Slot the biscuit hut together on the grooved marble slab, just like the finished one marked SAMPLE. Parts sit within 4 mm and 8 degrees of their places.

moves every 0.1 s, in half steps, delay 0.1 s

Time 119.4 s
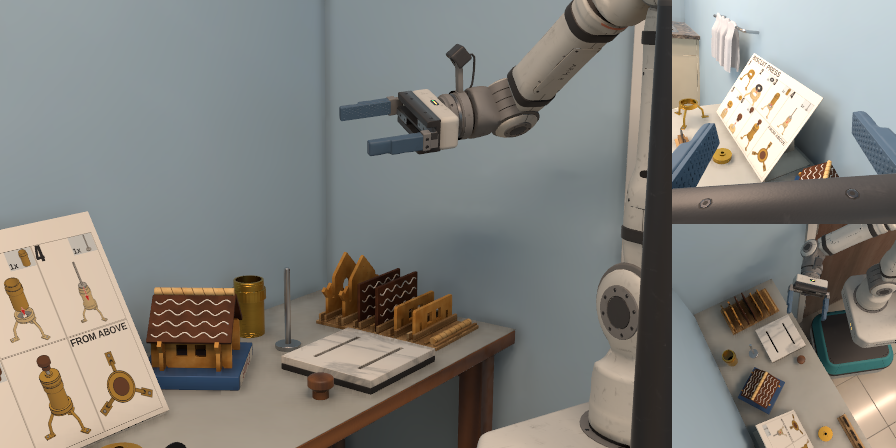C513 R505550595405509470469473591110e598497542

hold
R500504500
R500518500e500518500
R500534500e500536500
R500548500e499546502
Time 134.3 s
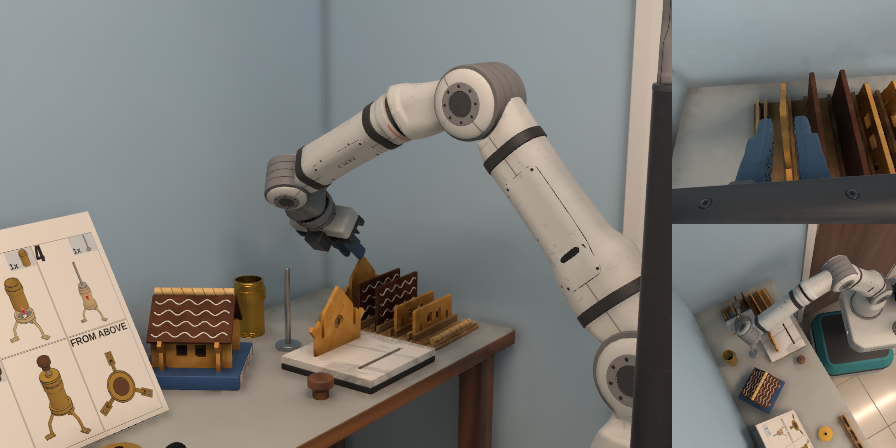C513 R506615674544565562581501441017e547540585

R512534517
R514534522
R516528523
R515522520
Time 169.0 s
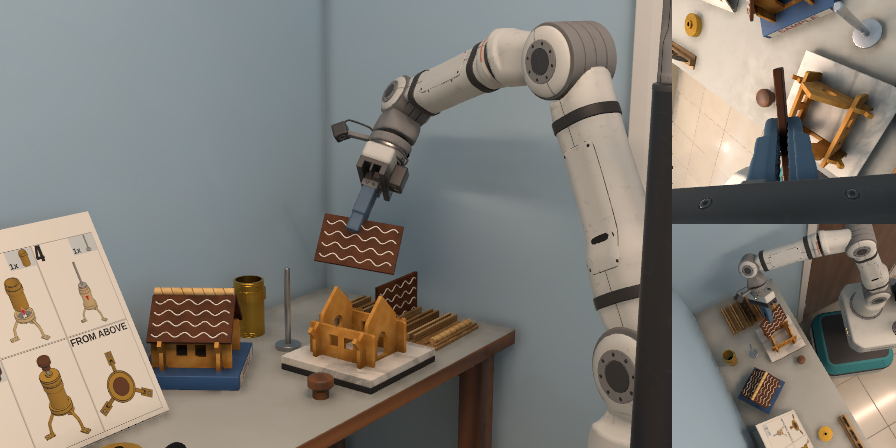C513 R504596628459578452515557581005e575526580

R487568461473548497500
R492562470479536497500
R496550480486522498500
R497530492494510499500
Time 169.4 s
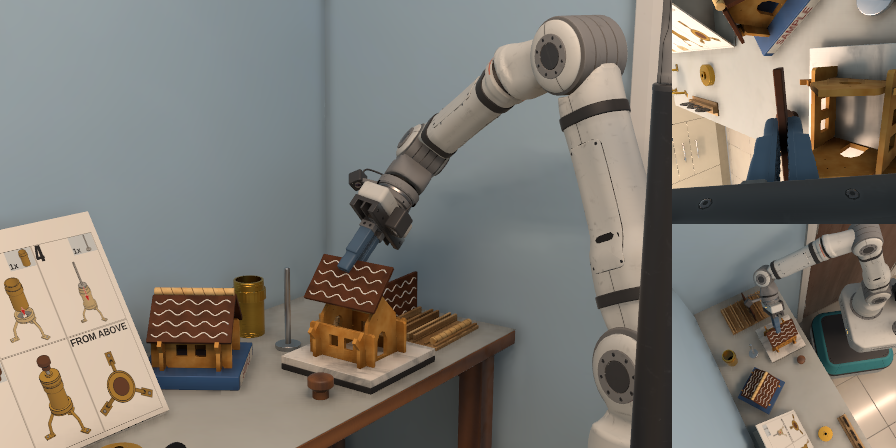C513 R502609620446570454540570559005e577524577

hold
hold
hold
hold
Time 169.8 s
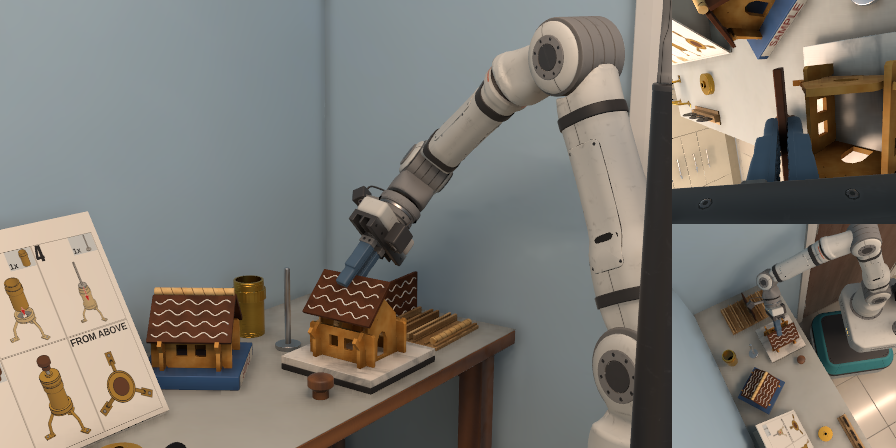C513 R501613619444569455543571555005e577525578

R500512500
R500522500
R500526500500502500500
R500520500
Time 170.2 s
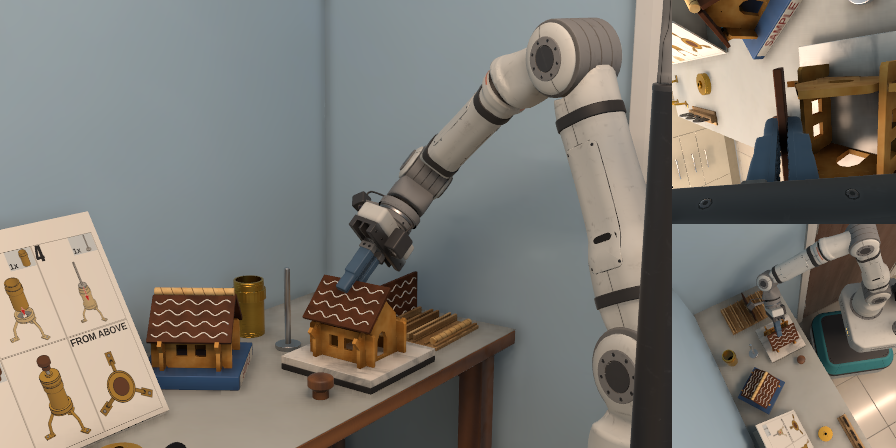C513 R501616619444569455543571556005e576525579

R501514498
R500508500
R500504500
hold
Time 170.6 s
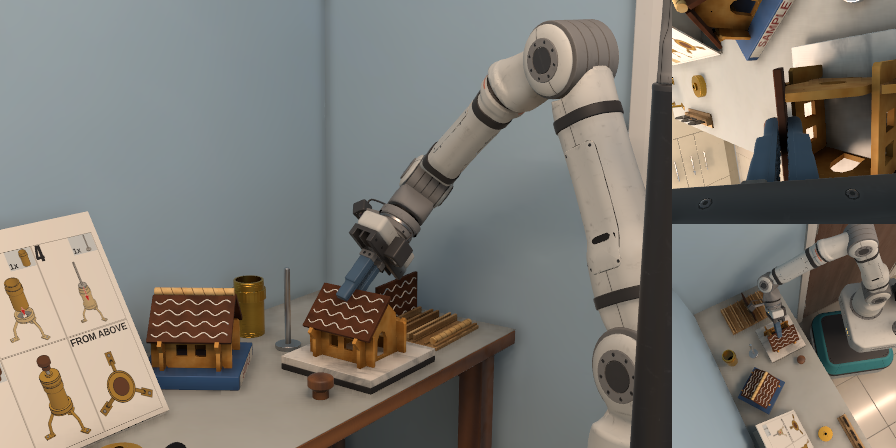C513 R501619619443569455543571555005e575526580

hold
hold
R500500500500500500504
hold
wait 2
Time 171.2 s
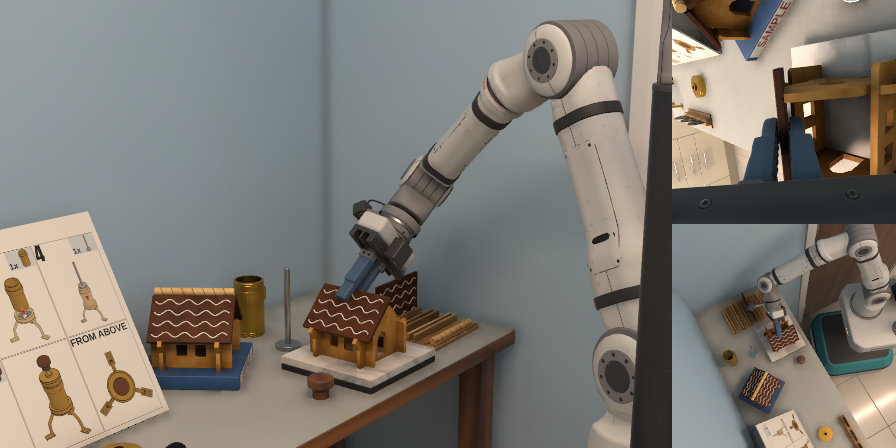C513 R501619619443569455543571555009e575526580

R505494502500500500507
R512484508
R519476515
R524470524
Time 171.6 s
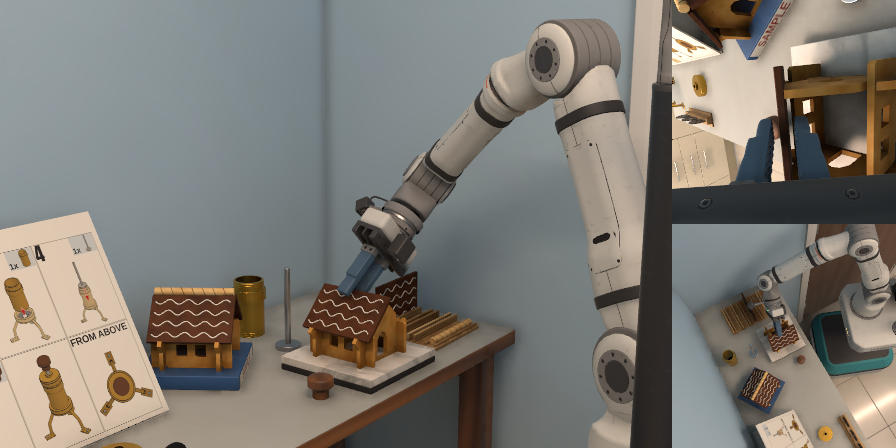C513 R503617620443569455543571555016e576526580

R520474529504508502500
R510484526510520507500
R501496522515530511500
R496502523515534511500
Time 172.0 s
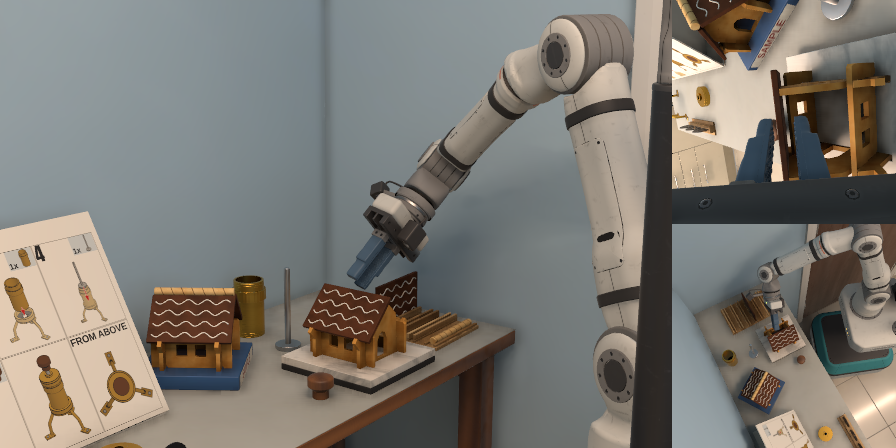C513 R506613625438569463546570554016e579524578

R496502524516534509500
R496502523516534507500
R497502521517536506500
R497504521517536506500
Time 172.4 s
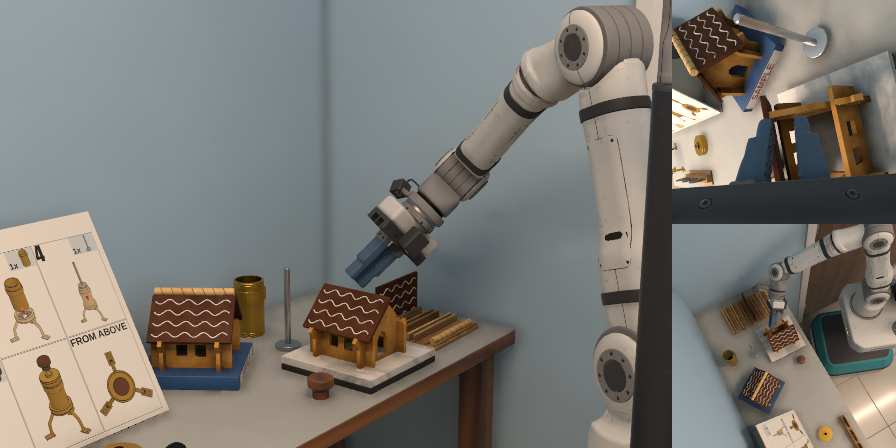C513 R505613630427567488554568550016e583521571

R498504523518536504500
R500504524518534499500
R501502522517534497500
R503502523517536497500
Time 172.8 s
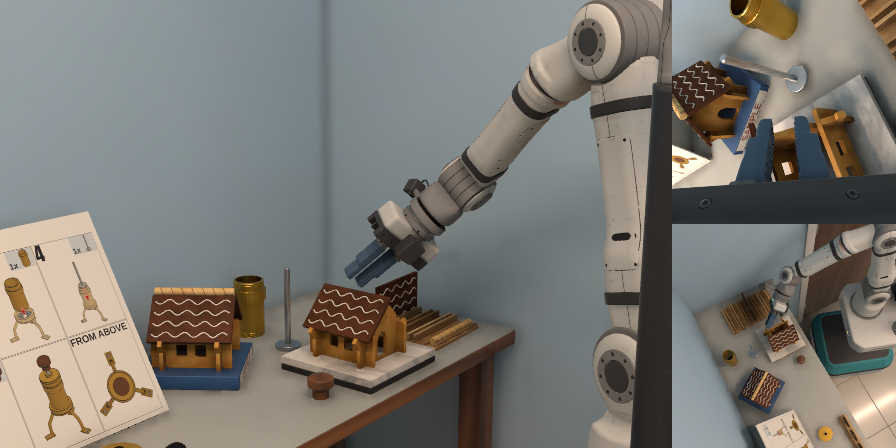C513 R505614635427567514565563543016e586519564

R503504523516536494500
R505504524515536491500
R505504522514536489500
R506506520512536488500
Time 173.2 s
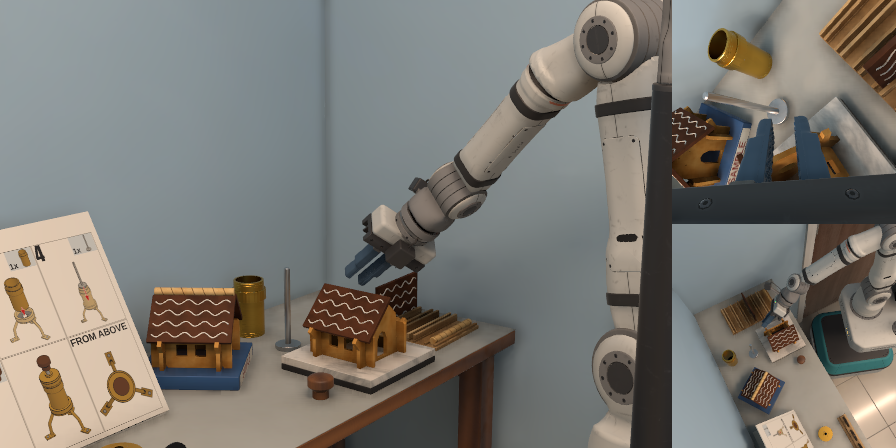C513 R506615640437567539577555531016e587518559

R506506520509534484500
R506506520506534483500
R508504521506534483500
R507506519502534481500
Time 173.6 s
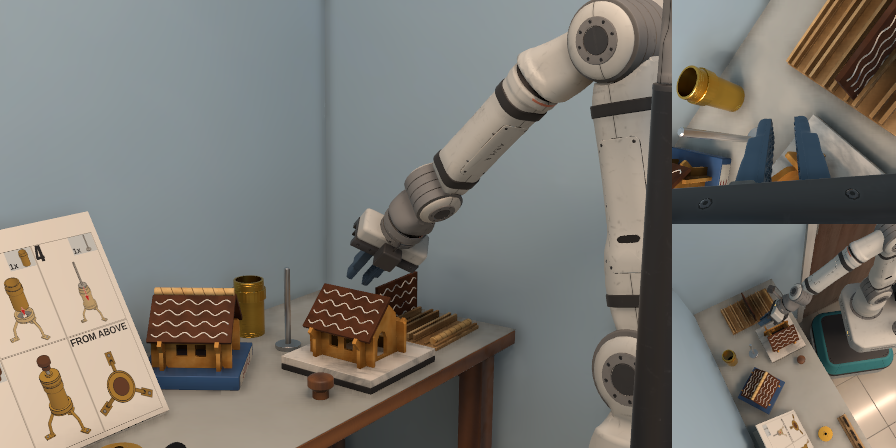C513 R507617644456570556588545513016e585519558

R508506517499534482500
R509506515497534481500
R509506515496534480500
R509508513493534481500
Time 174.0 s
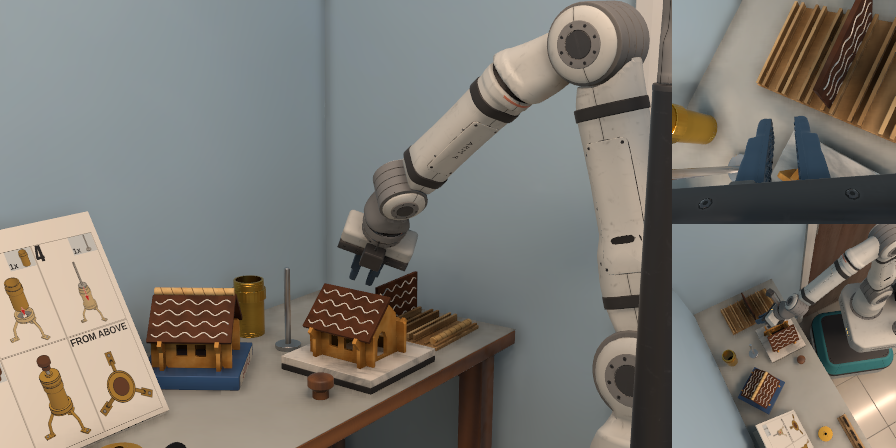C513 R509618647480575563594533491016e579520560

R508508512490534482500
R508508510488534483500
R508508510486532483500
R508508510485532484500
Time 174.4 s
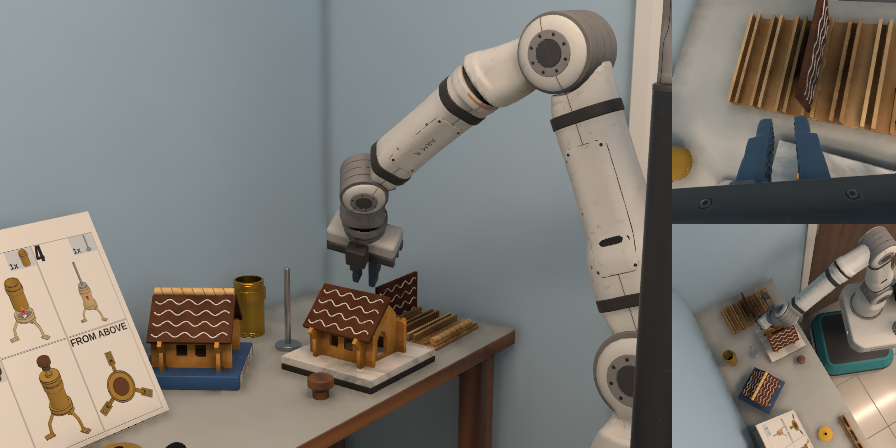C513 R510620649505581559592519467016e571523565

R507508508482530485500
R508510506482530487500
R507512508485524489500
R505514509488516492500
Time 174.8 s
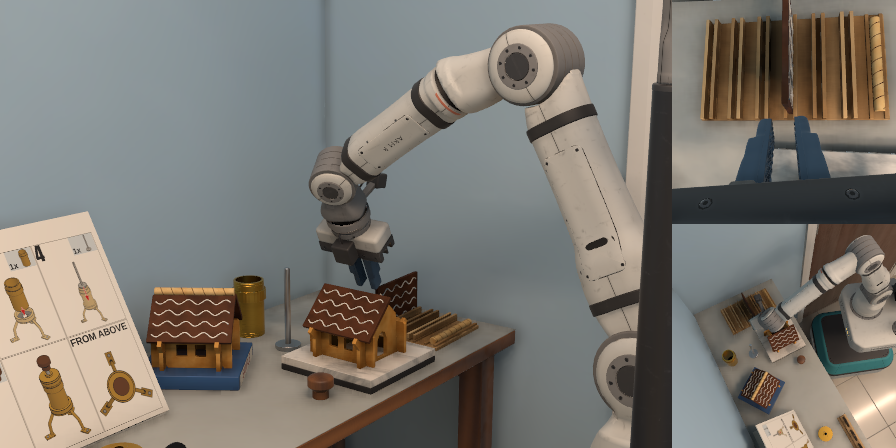C513 R512622651524586546584505446016e563527572

R503514508493510497500
hold
hold
hold
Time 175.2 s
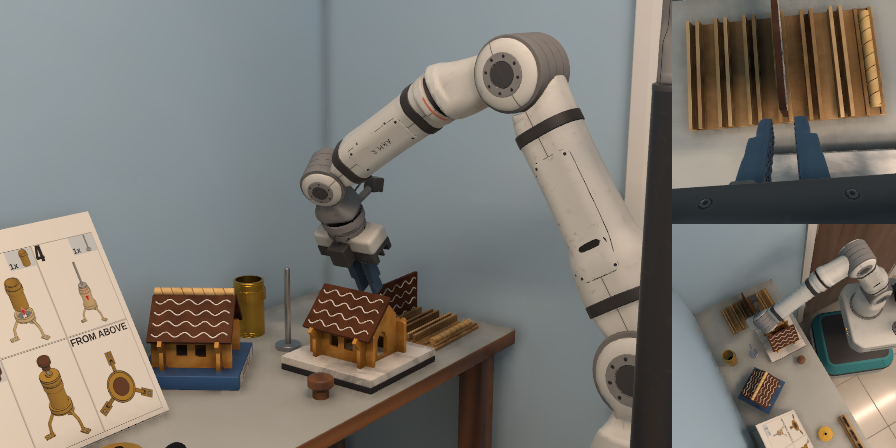C513 R512624652529587540581500441016e559530576

hold
R503510503
R506522507499498497500
R509534513
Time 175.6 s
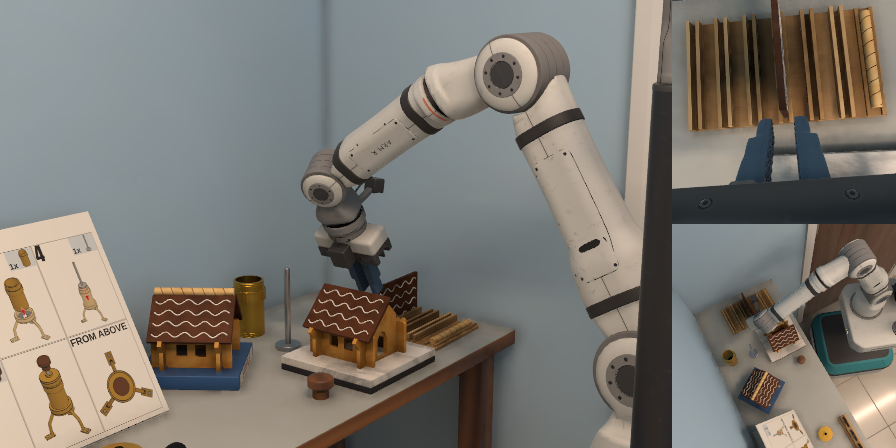C513 R513625653529587540581501441016e559530576

R510536516
R511530514
R508524510
R506518507
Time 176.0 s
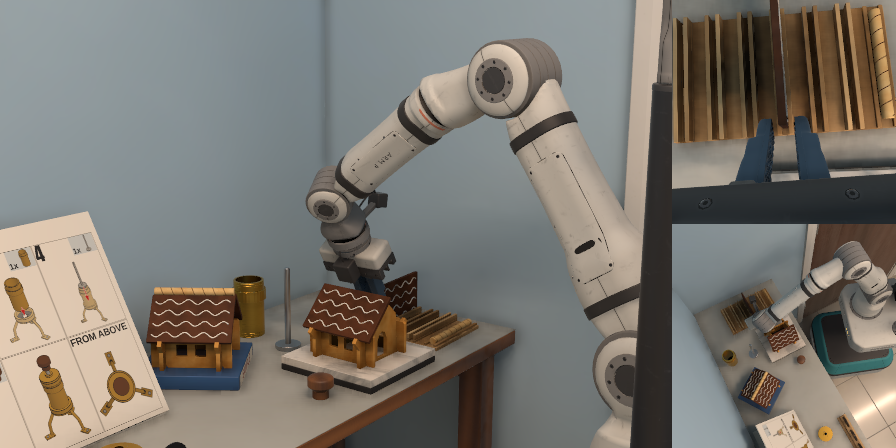C513 R515632655529587540581499442016e557532580

R506514507
hold
hold
hold
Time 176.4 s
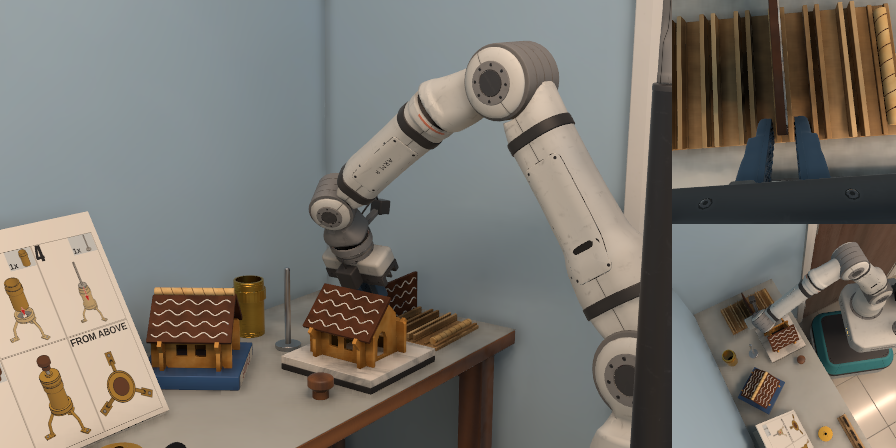C513 R516634657529587540581499442016e557533581

R500500500500500500490
R500500500
hold
hold
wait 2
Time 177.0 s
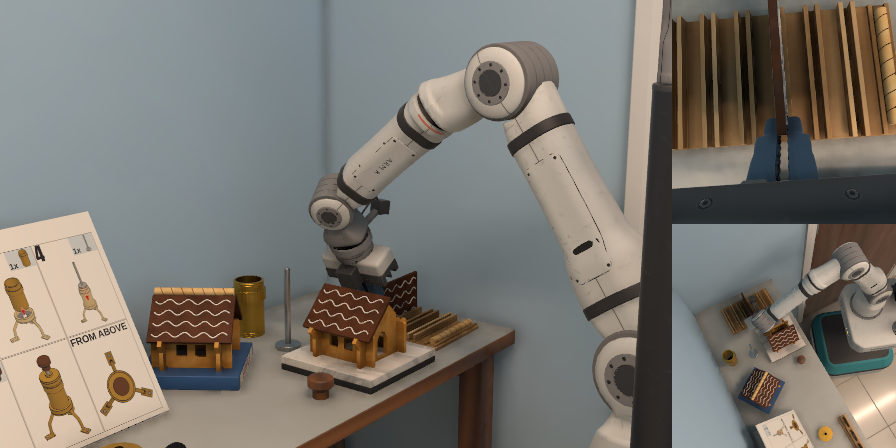C513 R516634657529587540581499442005e557533581

R500492500
R500482500
R500462500
R501438498
R501426498
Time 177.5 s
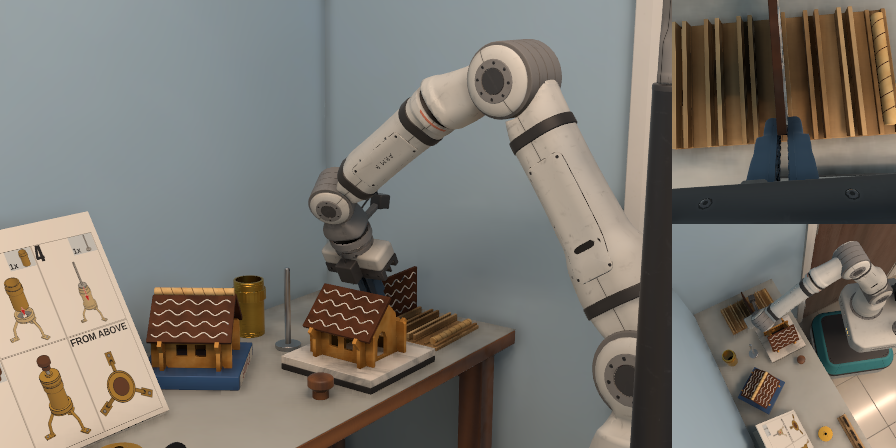C513 R516631657529587540581499442005e558532580

R500430500
R500452500
R500476500
hold
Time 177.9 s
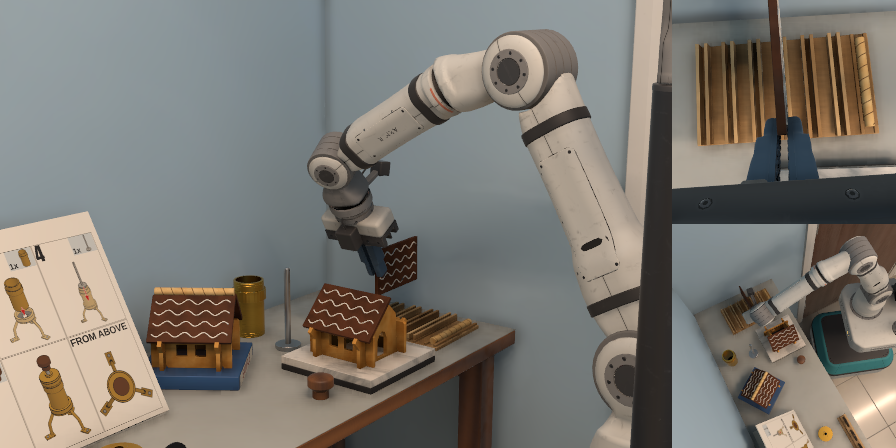C513 R516618656529587540581499442005e562529576

R500500500
hold
R503498493502492495500
R507498479501478487500
R514494465504462477500
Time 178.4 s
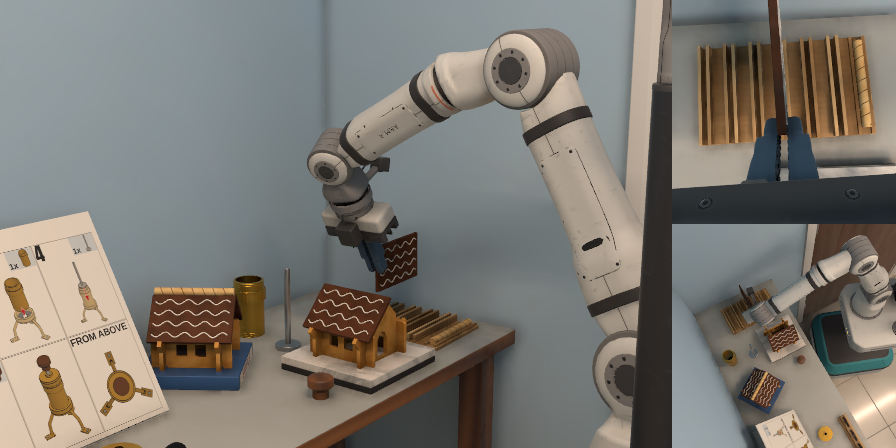C513 R516617656530586541582499443005e562528576

R516492455504450471500
R517492453506444468500
R516494455505442465500
R515494456505442465500
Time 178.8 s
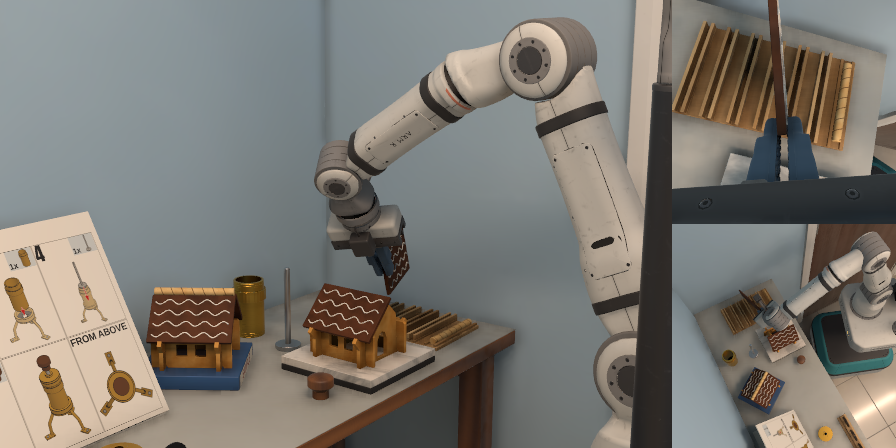C513 R519616648530579553595483472005e567524568

R513494456505442465500
R513494456505440465500
R511496457505440465500
R512496455504442467500
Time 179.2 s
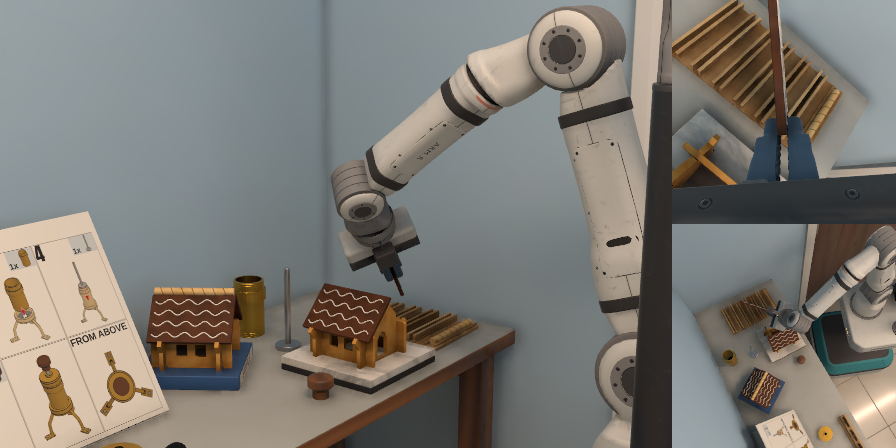C513 R522615639523570568591460511005e574521559

R512496455506442468500
R512498453506442468500
R511502450506444468500
R512508455503454473500
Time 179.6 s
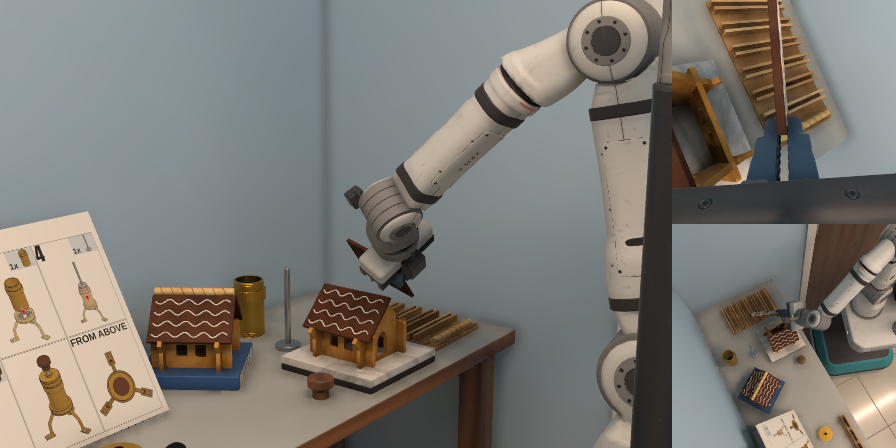C513 R524614630508563577567439543005e584518552

R511516461502468481500
R507516475500482489500
R501510487500492496500
hold
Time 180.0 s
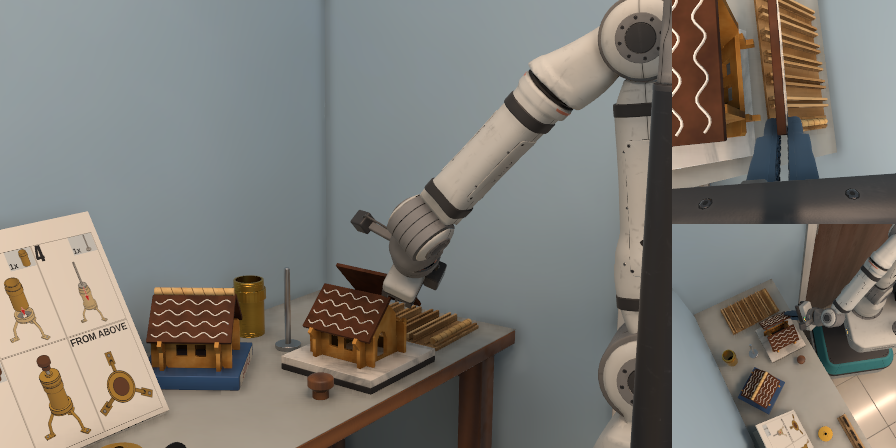C513 R526617622498561579544430556005e590517548

hold
hold
R497506497
R493514490
R491518487
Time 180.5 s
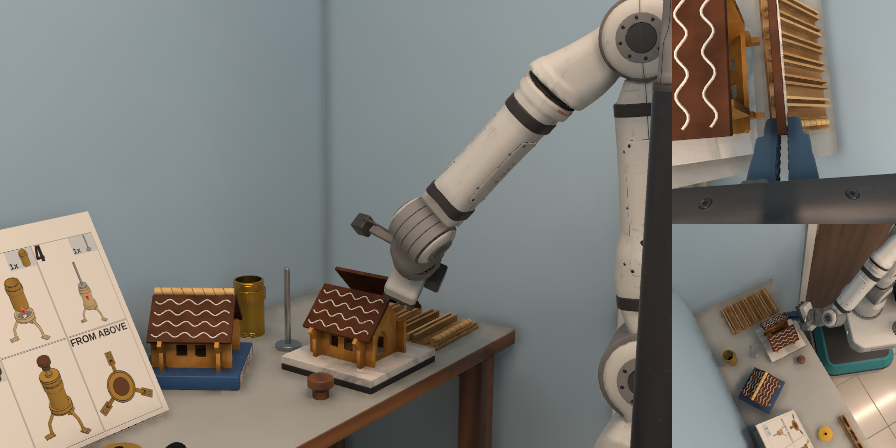C513 R526617621497561579544430556005e590517548

R491516487
R493514490
R494512493
R497510497
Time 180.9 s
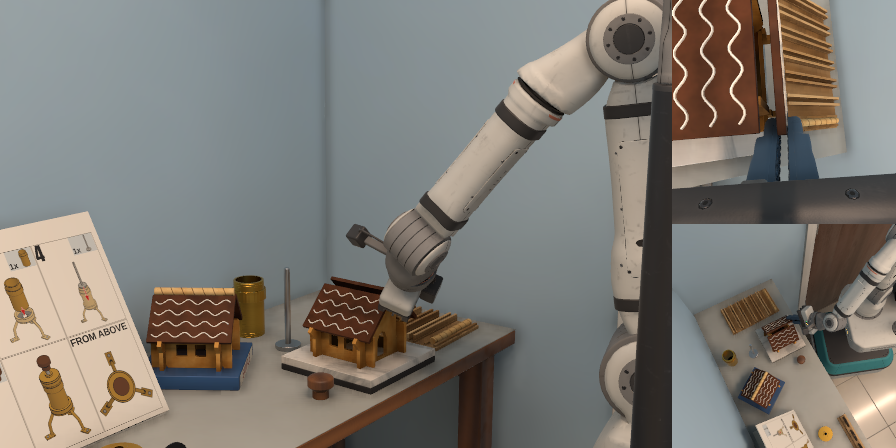C513 R524621619497561579544430556005e586518549

R498506499
hold
R500502500
hold
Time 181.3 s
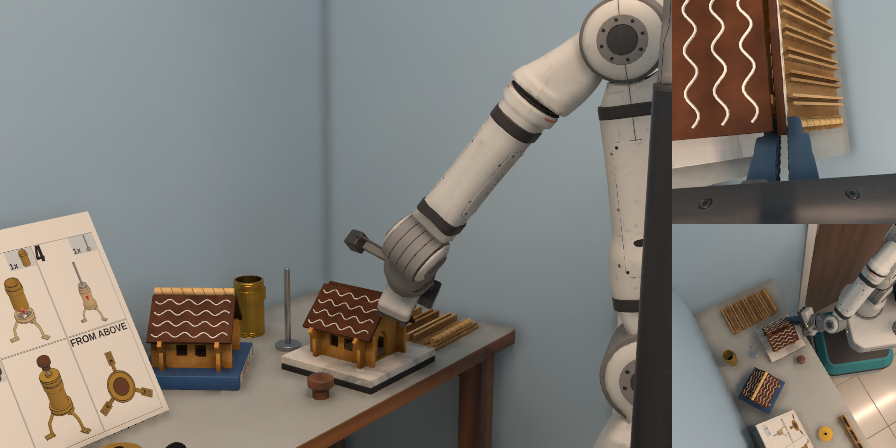C513 R524622618497561579544430556005e585518549

hold
R500502500500500500511
hold
hold
hold
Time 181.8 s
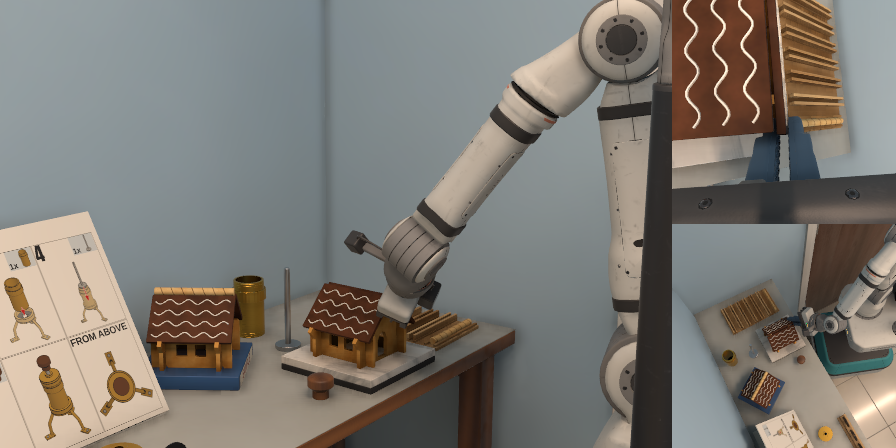C513 R524622618497561579544430556011e584518549

hold
R500498500
R500494496
R500486485
R501476474
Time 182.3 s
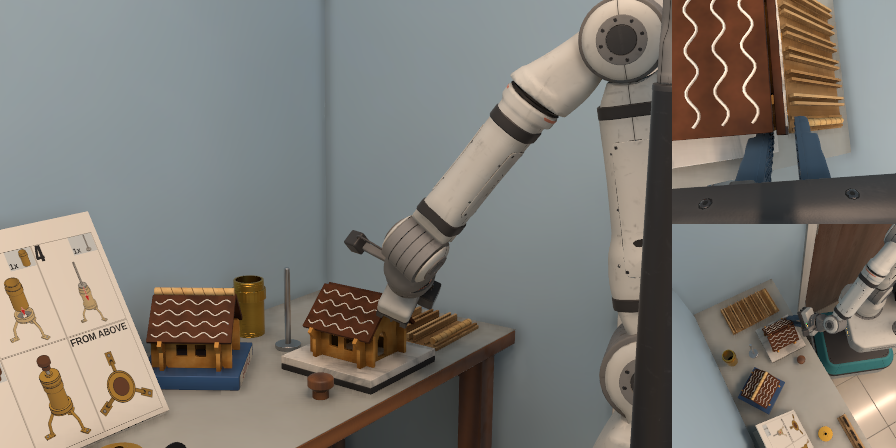C513 R524622618497561579544430556016e585518549

R503470464
R506454472502508505506
R510428493502524514500
R520422529502540525500
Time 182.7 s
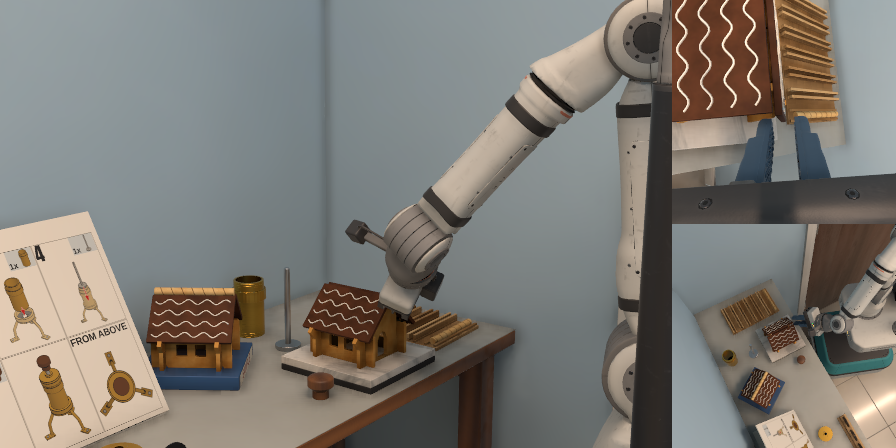C513 R524616612498561579546430555017e592517546

R535442564501550531500
R544470588502554534500
R545486595504556535500
R544498592506556536500
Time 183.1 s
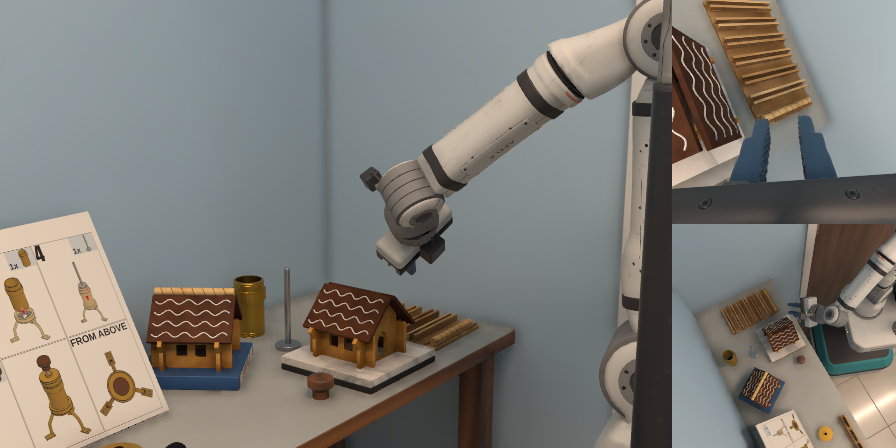C513 R530604622511561579573442535022e595517545

R543504590506556536500
R540514586504556535500
R538528581504556535500
R533552568504556535500
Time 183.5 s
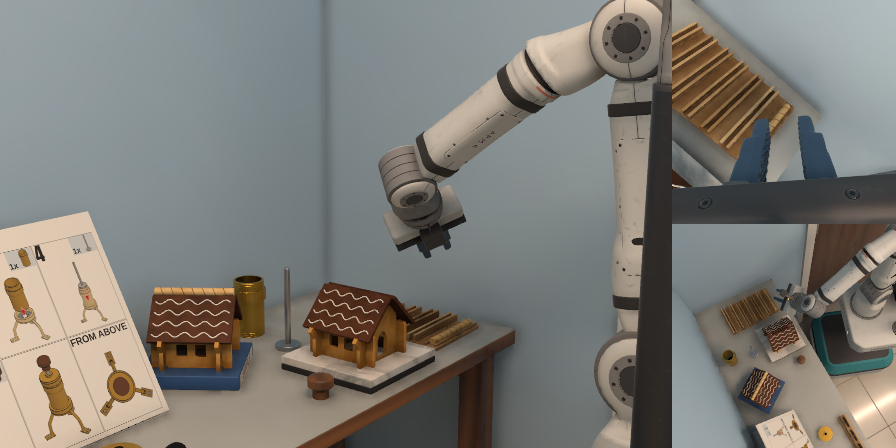C513 R539604641526564573593463500022e588518551

R524578548504556535500
R514598526504554535500
R508608510505552533500
R508598501503544528500
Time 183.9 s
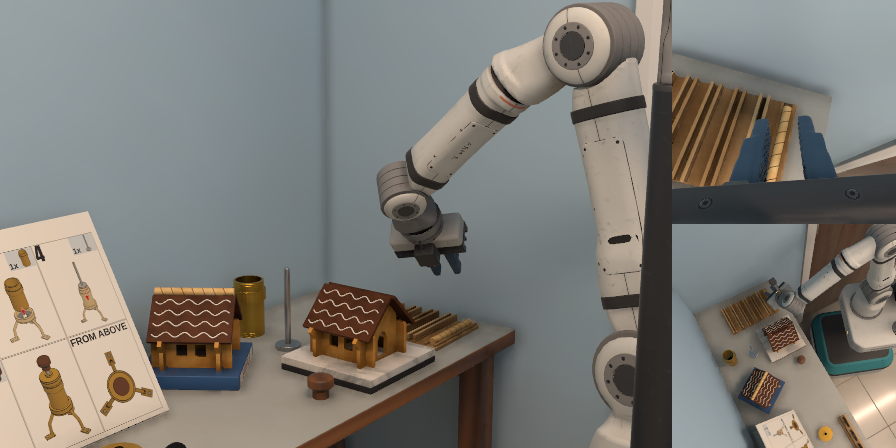C513 R544619651536570562592486462022e577521564

R505578502501530518500
R504550502500516511500
R502522501
hold
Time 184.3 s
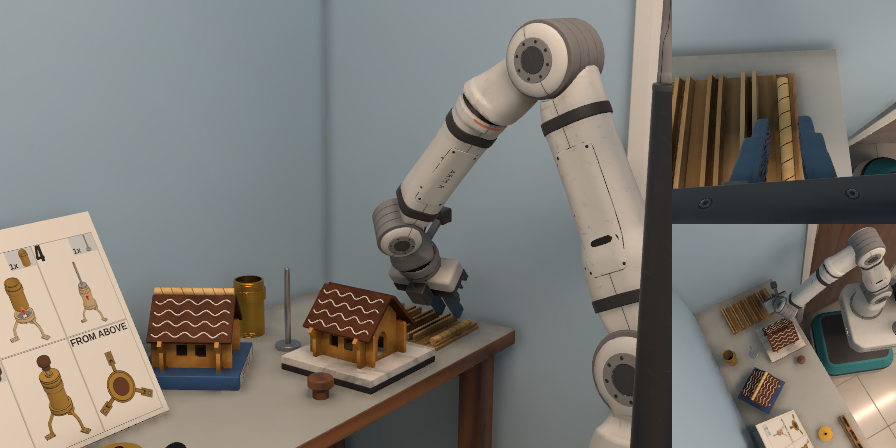C513 R545635652540574554581499442022e569525574

hold
R500500500
R501506503
R505514504502498501500
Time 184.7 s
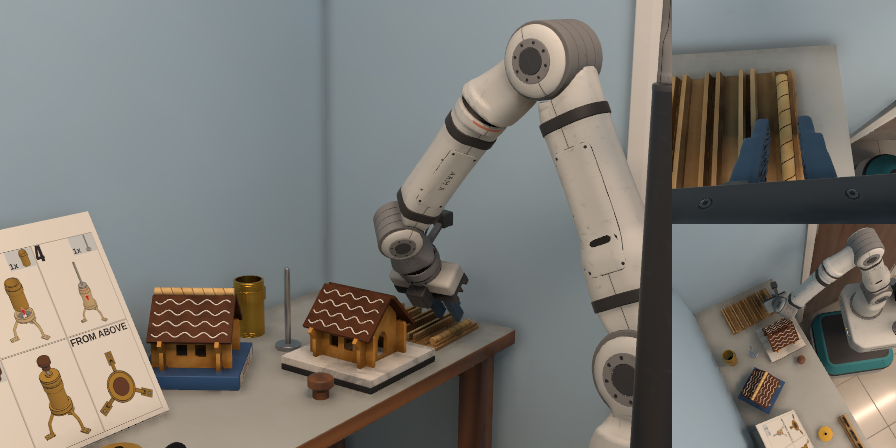C513 R545636652539575554581500441022e569525574

R506520507
R506522507
R504518506499500502500
R505514504
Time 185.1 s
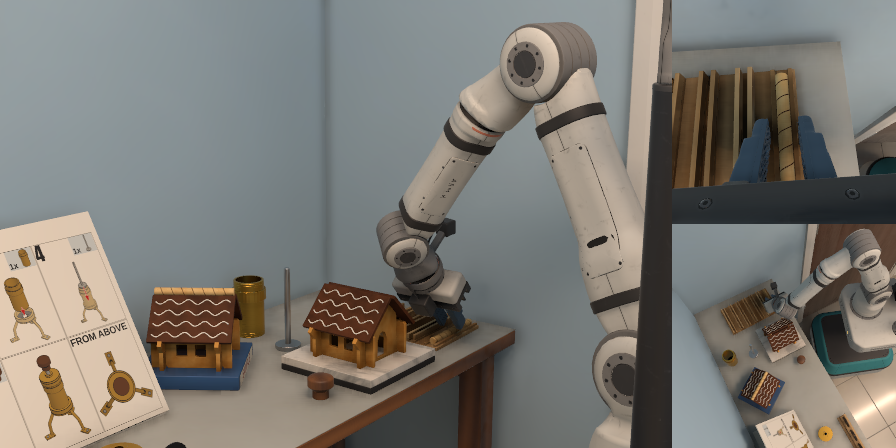C513 R547640653539574554581500442022e567527576

R503508503
hold
hold
R500498500500500500487
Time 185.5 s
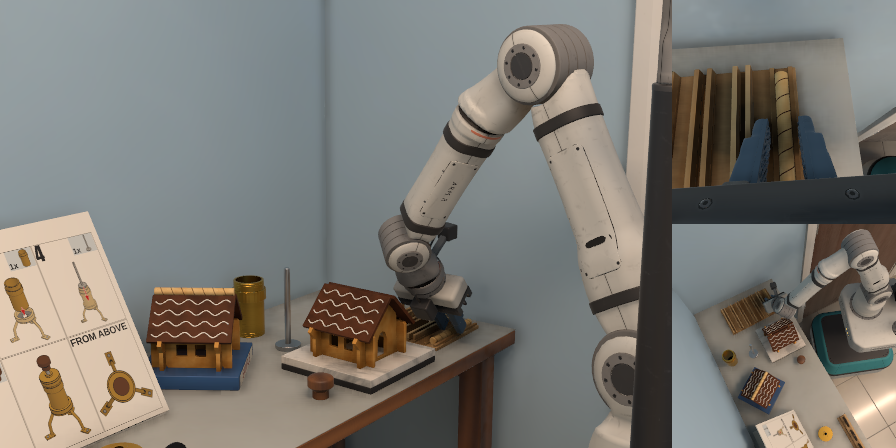C513 R547641654538575554581501442022e567527577

R500500500
hold
hold
R500498500
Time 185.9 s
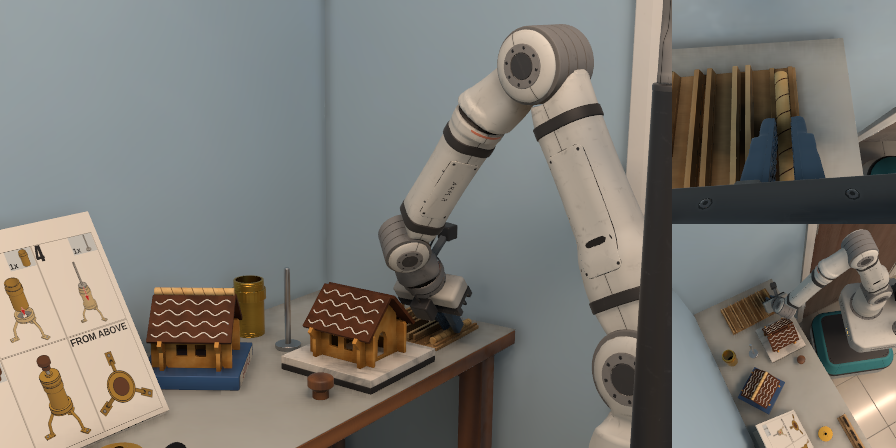C513 R547641654538575554581501442011e567527577

R500488500
R500472500
R501448498
R501430498
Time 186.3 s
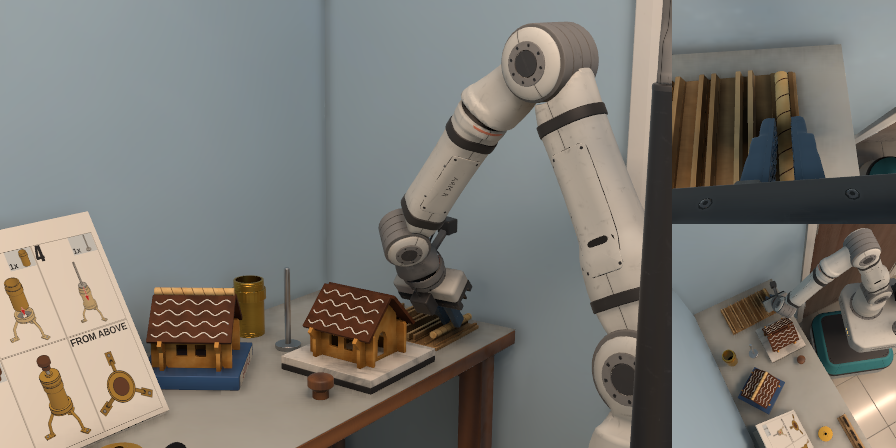C513 R547638654538575554581501442011e568526576

R501428498
R500440500
R499464502
hold
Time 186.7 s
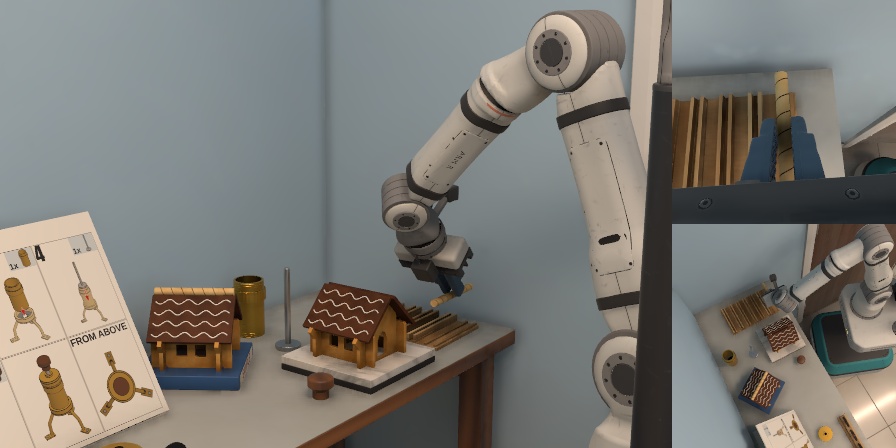C513 R547624654538575554581501442011e574523569

hold
hold
R493496497504490500500
R484492493506480501500
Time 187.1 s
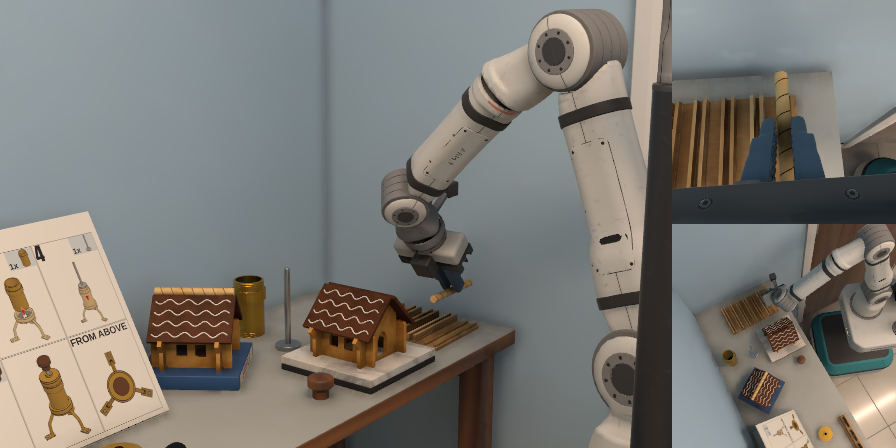C513 R547624654538575554582501442011e575522569

R477486487510470502500
R473484486512464503500
R472486483511460505500
R471486482509460504500
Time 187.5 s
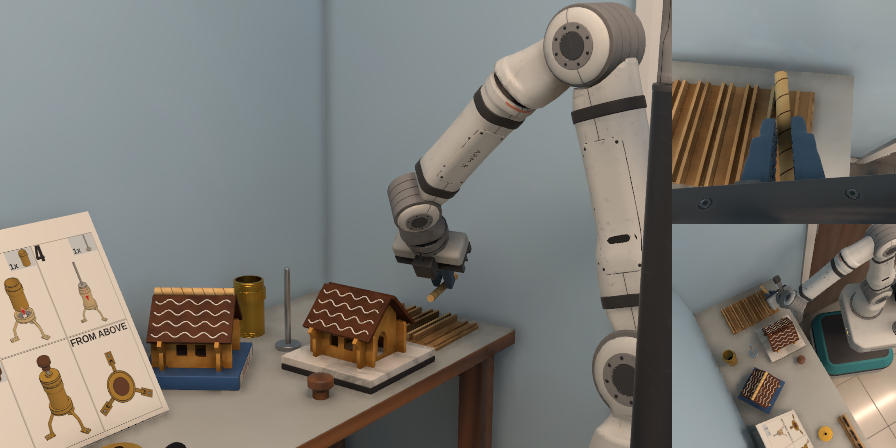C513 R542621651523571567592506462011e579520563

R469486482509460504500
R469486482508460506500
R469486482506458505500
R471486481505460504500
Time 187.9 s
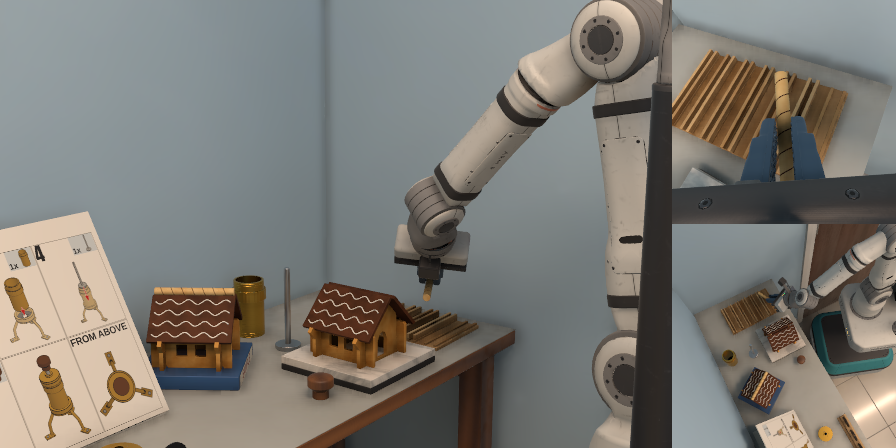C513 R536618648501567574599511490011e585518556

R470486480503460503500
R469486477503458503500
R469486477502458501500
R469488475500458500500
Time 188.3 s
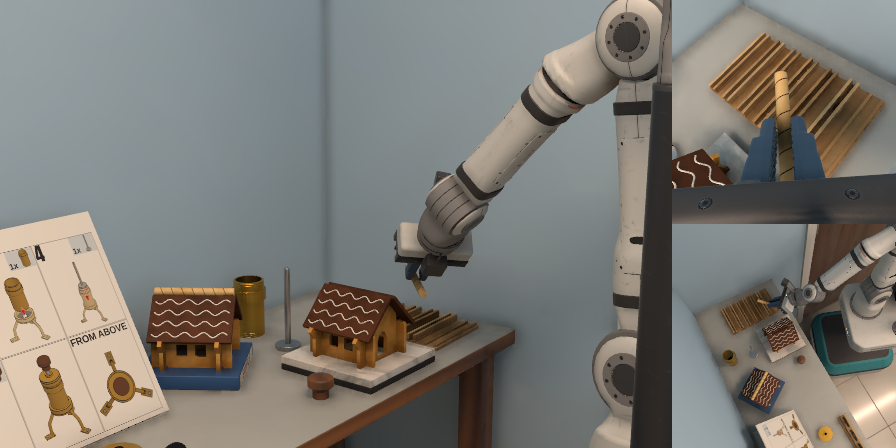C513 R529616643477565573597512519011e591517550

R469486475501460498500
R470486473499460497500
R468486473498460495500
R468486473497460492500
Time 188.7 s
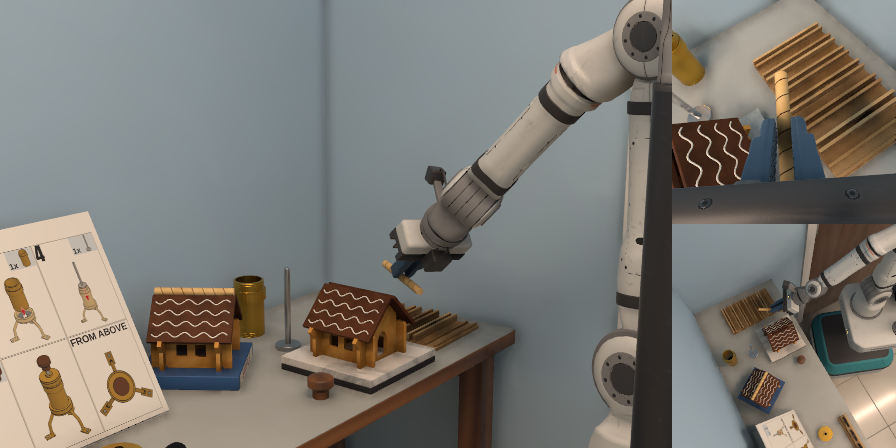C513 R523613638459565563588511546011e595517546

R469486471498460490500
R469486471499460488500
R470486469498460484500
R470486469498464484500
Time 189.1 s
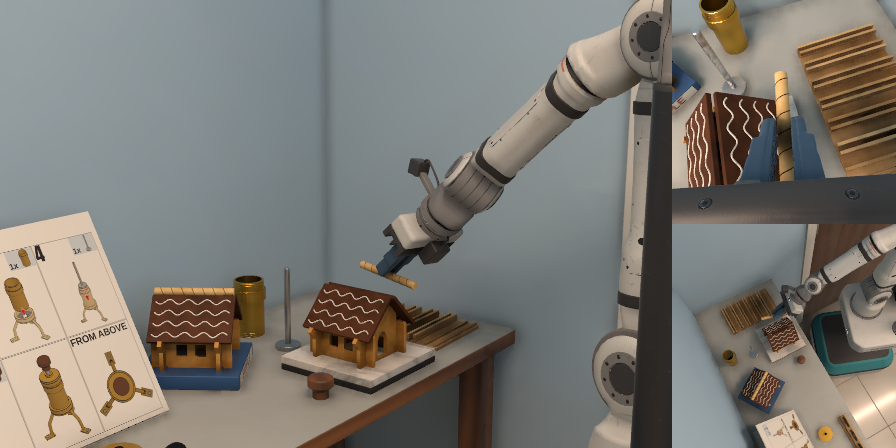C513 R517611632448570549572505569011e597517545

R463484461499474488500
R455484458500484496500
R458492461
R468500473500498500500
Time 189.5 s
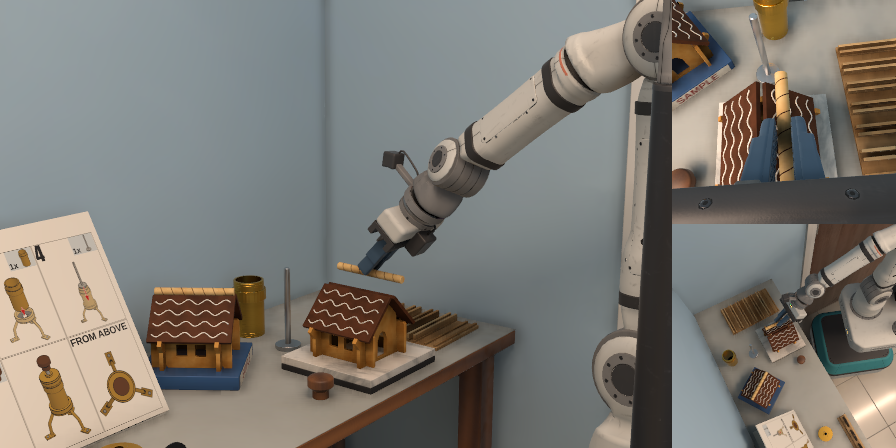C513 R509608624445573540560501580011e597517544

R483504484
hold
hold
hold
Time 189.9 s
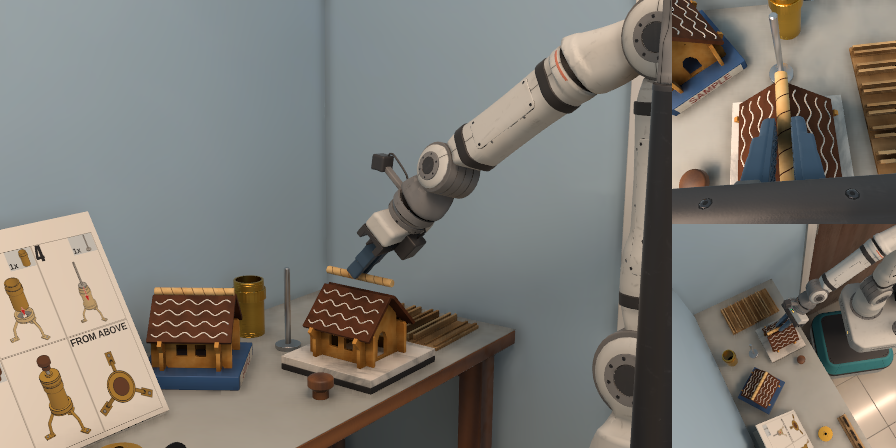C513 R506608622446574540560501580011e597517544

R498510499
R498518499
R500520500500502500500
R500514500
